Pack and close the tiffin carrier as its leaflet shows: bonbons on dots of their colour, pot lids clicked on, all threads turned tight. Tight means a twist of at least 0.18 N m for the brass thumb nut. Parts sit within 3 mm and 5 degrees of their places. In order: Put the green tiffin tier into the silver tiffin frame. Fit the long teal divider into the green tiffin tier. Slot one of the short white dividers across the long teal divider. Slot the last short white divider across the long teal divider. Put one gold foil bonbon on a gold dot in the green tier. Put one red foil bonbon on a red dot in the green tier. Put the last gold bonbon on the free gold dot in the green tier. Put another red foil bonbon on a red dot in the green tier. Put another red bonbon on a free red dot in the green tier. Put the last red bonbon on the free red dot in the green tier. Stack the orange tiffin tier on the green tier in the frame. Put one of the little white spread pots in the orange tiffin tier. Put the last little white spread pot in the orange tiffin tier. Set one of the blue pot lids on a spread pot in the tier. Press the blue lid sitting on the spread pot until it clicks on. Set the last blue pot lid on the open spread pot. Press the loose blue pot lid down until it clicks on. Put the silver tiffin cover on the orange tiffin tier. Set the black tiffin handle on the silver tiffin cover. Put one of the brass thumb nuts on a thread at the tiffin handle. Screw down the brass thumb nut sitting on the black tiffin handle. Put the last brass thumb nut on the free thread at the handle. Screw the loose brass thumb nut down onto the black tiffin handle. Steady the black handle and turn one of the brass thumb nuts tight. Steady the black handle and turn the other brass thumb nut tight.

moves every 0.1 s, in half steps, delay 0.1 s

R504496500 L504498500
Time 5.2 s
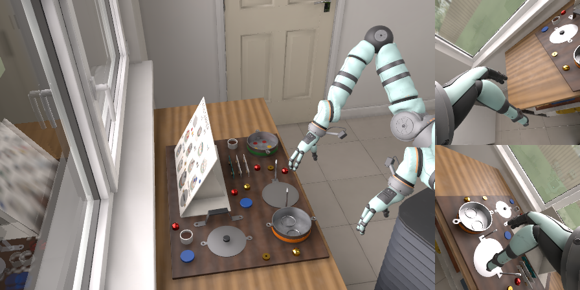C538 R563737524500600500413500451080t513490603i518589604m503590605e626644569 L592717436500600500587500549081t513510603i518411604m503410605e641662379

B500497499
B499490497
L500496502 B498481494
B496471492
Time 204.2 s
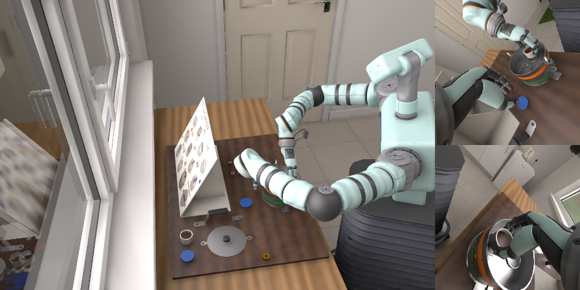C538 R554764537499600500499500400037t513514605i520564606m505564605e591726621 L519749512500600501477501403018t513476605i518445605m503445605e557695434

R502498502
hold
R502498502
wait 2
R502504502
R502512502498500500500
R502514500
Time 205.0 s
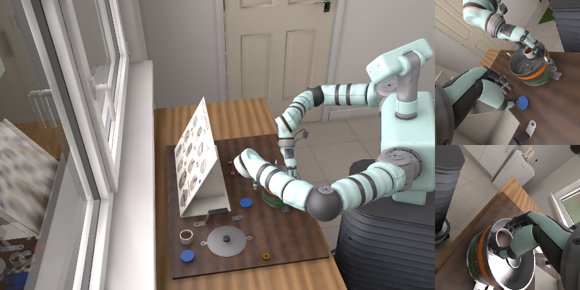C538 R554765537500600500499500400037t513514605i520564606m505564605e592727621 L519749512500600501477501403018t513476605i518445605m503445605e557695434

R502512500
R502508502
hold
hold
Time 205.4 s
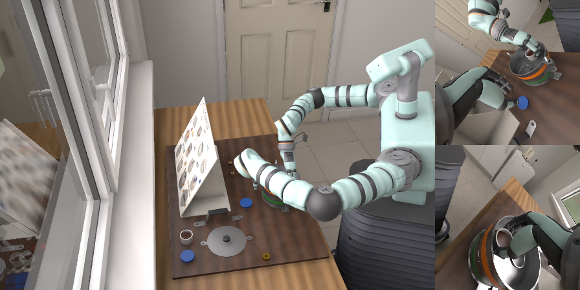C538 R554768537500600499499499400037t513514605i520564606m505564605e592729621 L519749512500600501477501403018t513476605i518445605m503445605e557695434

R504496500
Lt499504501i500495501m500498501
Lt499514502i501484502m501489502
Lt499526501i502473501m501477502
Lt500529498i502472498m502470500
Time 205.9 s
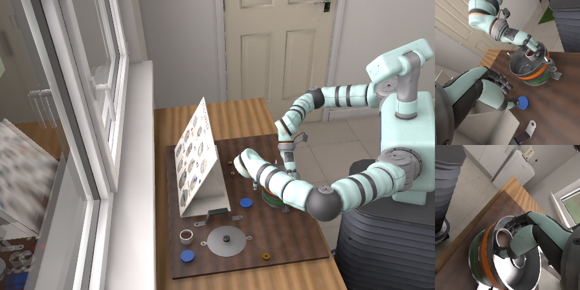C538 R554768537500600499499499400037t513514605i520564606m505564605e592729621 L519749512500600501477501403033t512484606i518436607m503439607e557695434

Lt501523497i501480497m502475498
hold
hold
hold
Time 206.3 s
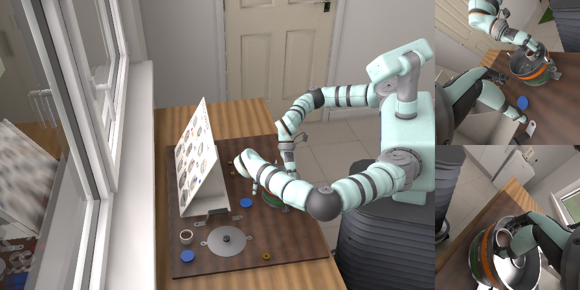C538 R554768537500600499499499400037t513514605i520564606m505564605e592729621 L519749512500600501477501403081t513509604i520412605m505411606e557695434

Rt500508499i500496499m500496499 L490486495500490500500t500498501i500505501m500502500
Rt500503500i500499500m500499500 L473474488500478500500t500492501i500511501m500508500
Rt500499500i500501500m500501500 L461474483500470500500t500486501i500515501m500512500
Rt500499500i500502500m500501500 L452478477500466500500t500488501m500512500
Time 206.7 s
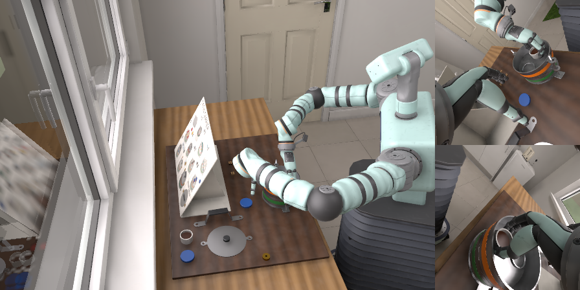C538 R554768537500600499499499400038t513514605i520564605m505564605e592729621 L516747511500600501485501401081t513509604i520416605m505413605e557694433

Rt500498500i500502500m500502500 L446486474500464500500t500491500i500504500m500506500
R502494502t500498500i500502500m500502500 L444496474500464500500t500495499i500502500m500505500
R502484502t500496500i500503500m500504500 L444502476500462500500t500500499i501500500m500501500
R502470502t500497500i500503500m500503500 L444506476498462502500t500493500i500508500m500510499
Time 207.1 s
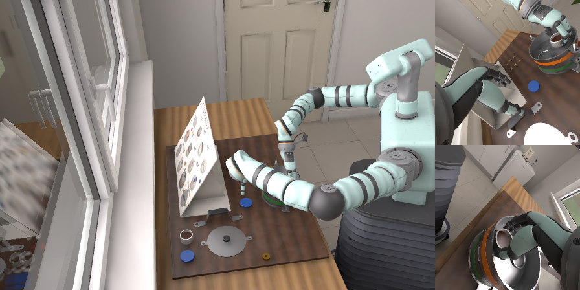C538 R554767537500600499499499400042t513511605i520566606m505567606e592729621 L504744506501600501512501401058t513495605i520426605m505424605e558693433

R502454504t500499500 L446510476498464502500t499500500i500501500m500502500
R505442510500504500500 L448514476500464502500t500487499i499506500m500506499
R513440535500510500500 L448518476500464502500t500502499i500496500m500497500e491500515
R519444565500514500500 L448520476498464502500e487504519
